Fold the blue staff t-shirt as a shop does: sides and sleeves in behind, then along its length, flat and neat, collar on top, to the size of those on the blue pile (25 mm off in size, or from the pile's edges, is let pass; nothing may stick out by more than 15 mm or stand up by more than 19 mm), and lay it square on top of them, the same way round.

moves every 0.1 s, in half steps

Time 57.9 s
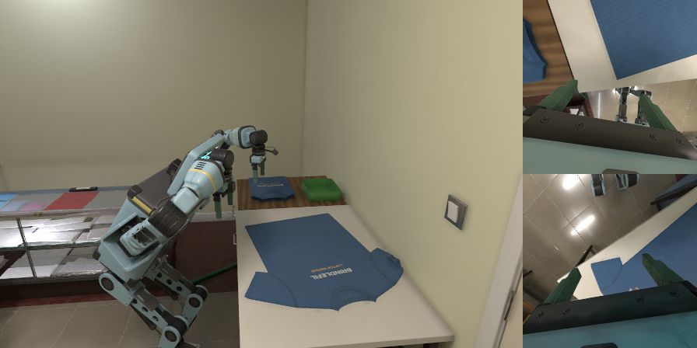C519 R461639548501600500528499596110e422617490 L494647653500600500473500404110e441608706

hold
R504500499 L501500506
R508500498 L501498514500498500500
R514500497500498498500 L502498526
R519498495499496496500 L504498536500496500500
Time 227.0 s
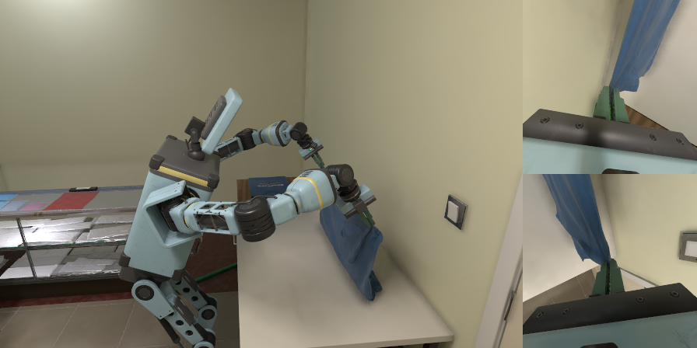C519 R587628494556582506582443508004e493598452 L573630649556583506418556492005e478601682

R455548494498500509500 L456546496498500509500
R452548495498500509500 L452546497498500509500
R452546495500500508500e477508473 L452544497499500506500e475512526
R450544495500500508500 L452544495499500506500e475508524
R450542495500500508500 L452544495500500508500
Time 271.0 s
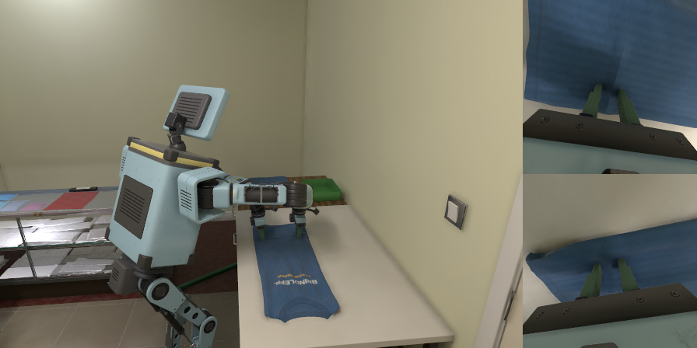C519 R543710617500600500509500400030e530624548 L497711612512599501509500400029e431642658

R500506500500500500495 L500504500500500500496
hold
hold
R500506498500500500497 L500504500498500500496
hold
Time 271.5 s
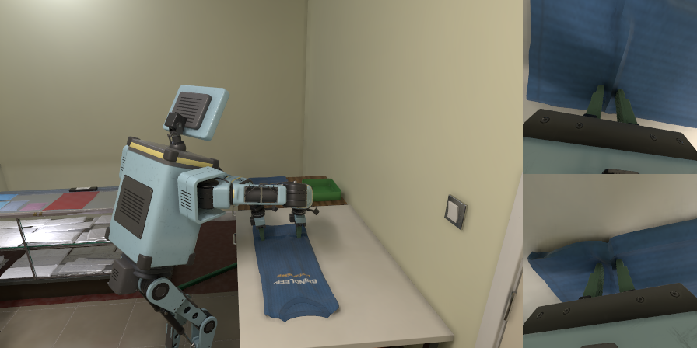C519 R543710617500600501509500400023e530624548 L497711612512599501509500400022e431642658

hold
R500506498498500500495 L500504500500500500496
hold
hold
R500506498500500502496 L500504500500500500496
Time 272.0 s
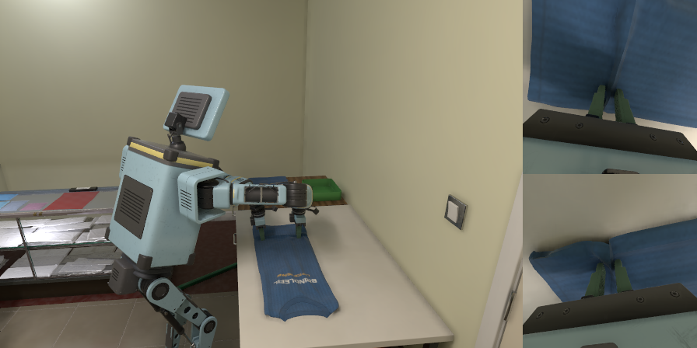C519 R543710617501600500509500400015e530624548 L497711612513599501509500400015e431642659

hold
hold
R500506500500500500493 L500504500500500502493
R502506500500500500493 L500504500500500502493
L500504502500500500500
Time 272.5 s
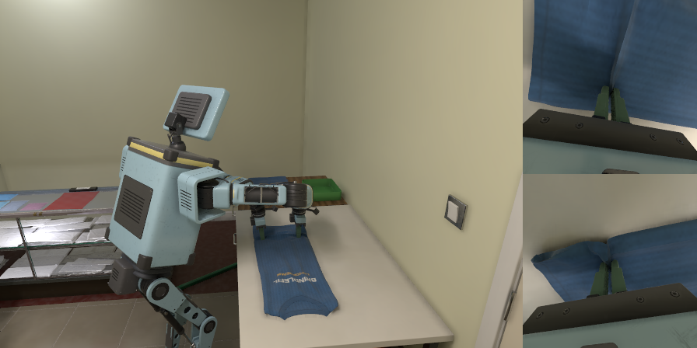C519 R543710617500600500509500400008e530624548 L497711612512599501509500400007e431642658

hold
R500506498
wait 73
R500500500 L500500502
R500494502 L499492504
R501486504 L499482506
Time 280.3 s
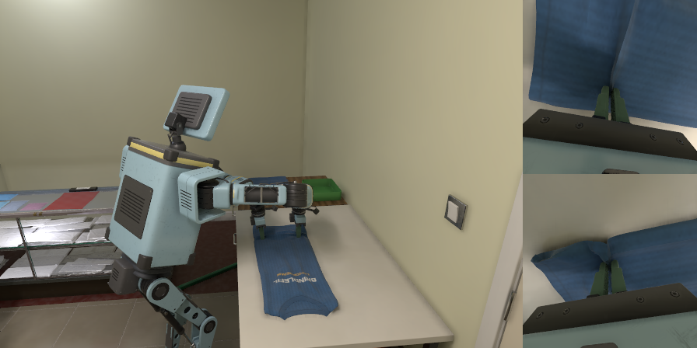C519 R543709617500600500509500400007e530624547 L497711613512599501509500400006e431641659

R501476506 L499474504500500500495
R501468506 L497468507
R502462508 L498462509500500502500
R500458508e501476504 L498460509
R498458509498500500500 L500458508
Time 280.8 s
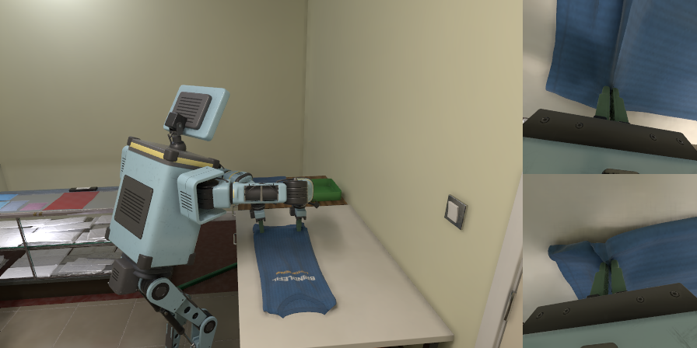C519 R544701618500600500509500400007e530619547 L497702614511599501509500400004e431637662

R498458511 L500458508500500502500
R498458511 L498458511499500504500
R498460511 L499460513499500504500
R499460513 L499460513
R499460515 L497462515500500502500e500472510
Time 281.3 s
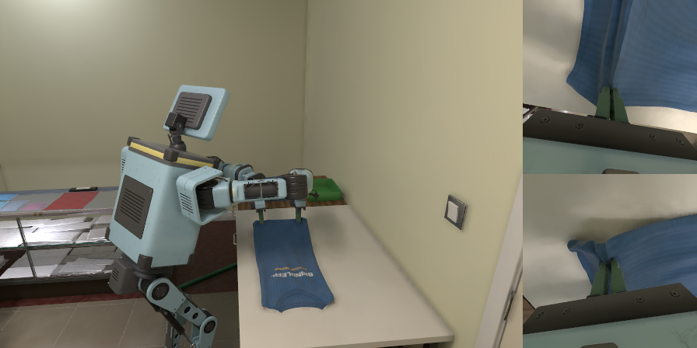C519 R543690621500600500509500400007e530614548 L497692617509600501509500400004e431632664

R500460516 L497462515501502504500
R499468515 L499468513
R499476513 L498474511
R500480508 L500480508
R499484506 L499486506
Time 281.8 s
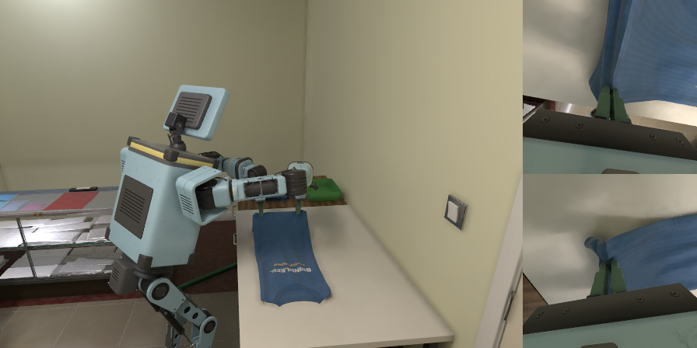C519 R543681625500600500509500400007e530611551 L496683620507600501509500400004e430626667

L499494504
hold
hold
hold
R500500500
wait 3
R500500502498500499500 L500500502496500501500
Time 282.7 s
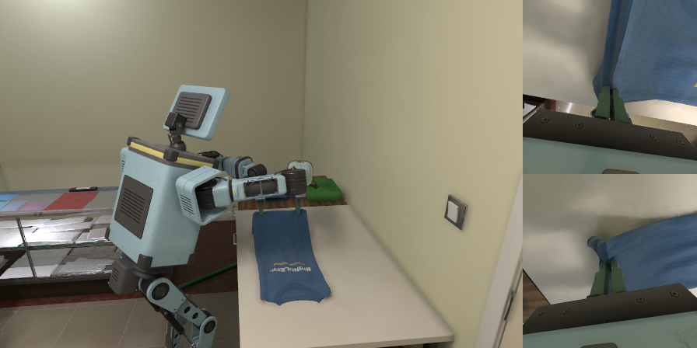C519 R543680625500600500509500400007e529611551 L496681621507600501509500400004e430626667

R501500506495500497500 L499500506494500501500
R500500510491500498500 L498500511490500500500
R499500513487500499500 L499500513488500501500
R498500517483500498500 L500500516484500500500
R499500521481500496500 L500500518482500500500
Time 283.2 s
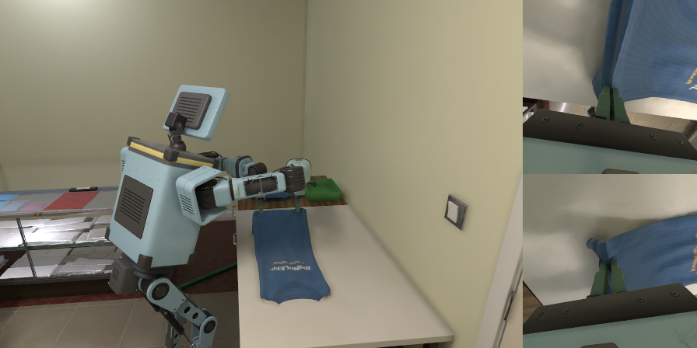C519 R543680628501600490509490401007e528610559 L496681624507599491509490401004e428629671

R497502523482500494500 L497502521482500500500
R498504525484498493500 L498502525484500500500
R498506525484498493500 L498504525486500501500
R498510527486498493500 L498508527486500501500
R499512531492498494500 L499512529490502502500
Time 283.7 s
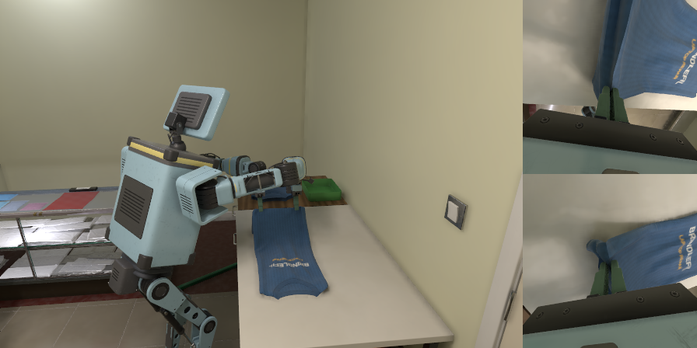C519 R542681635507597475509475404007e523611575 L496683630506597476509476403004e423633677

R497514531496498493500 L497516531494502501500
R496516528501498494500 L497516530499500502500
R498516525503500493500 L498516527
R500512518503500495500 L499514521
R499510513501498498500 L499512515500500502500
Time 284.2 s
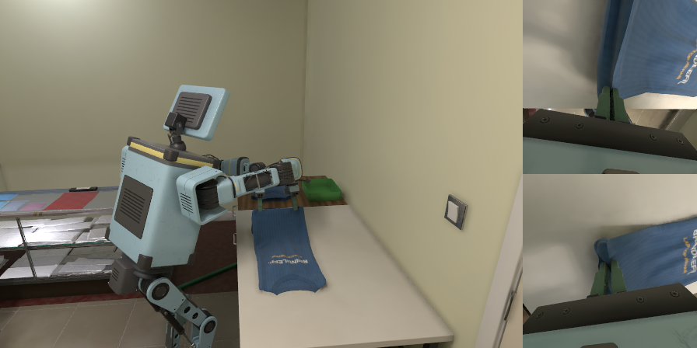C519 R541685642512596475508474404007e519614582 L495687638505596474509474404004e420636680

R499506506 L500506508
hold
hold
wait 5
R499502504502500500500 L499502504502502500500
R498506511 L498506509
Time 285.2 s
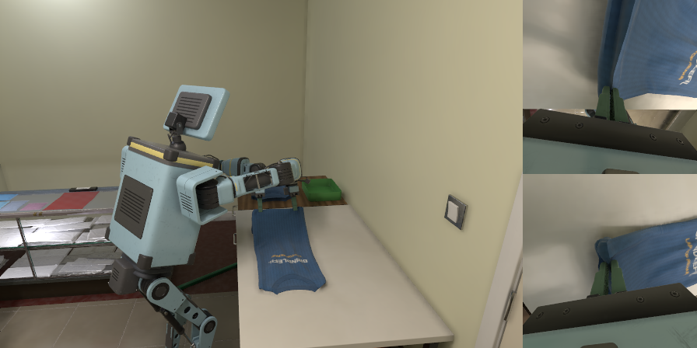C519 R541686643513596476509475404007e519615583 L495688639504597475508475404004e420636680

R498510517504500499500 L497508515504500501500
R499510521506500499500 L499512521505500503500
R500514525508500498500 L498514525507500503500
R499518529510500498500 L498518527509500502500e499494504
R498522533512498497500 L497520531511500502500
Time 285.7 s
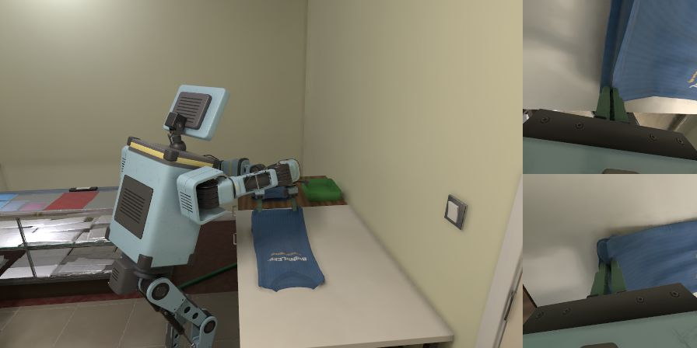C519 R541690649514597481508480402007e517617586 L494691645502598480509480402004e420635680

R496522534511498495500 L498522533511500502500
R496522534511500495500 L498524533511500502500
R498526533511500495500 L498526533511500502500
R497528531512500497500 L498528533509500502500
R497528531510500498500 L497528531508500500500
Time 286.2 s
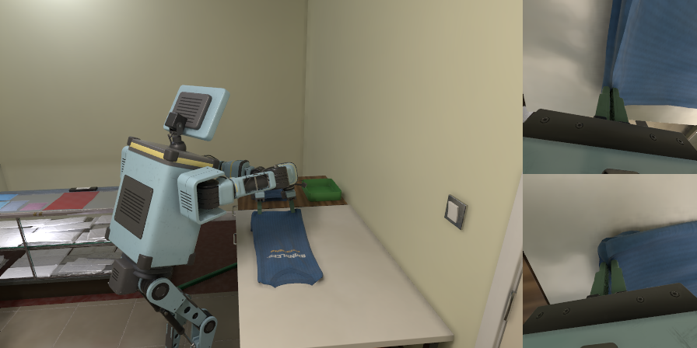C519 R540696657517598490509489401007e514622590 L494697653501599489509489401004e419636681

R497528531509498496500 L495528532510500500500
R496528534509498496500 L495528532511500502500
R497526531509500496500 L497528531508500500500
R497524530507500496500 L499526529506500501500
R498520525507500496500 L498522527506500501500
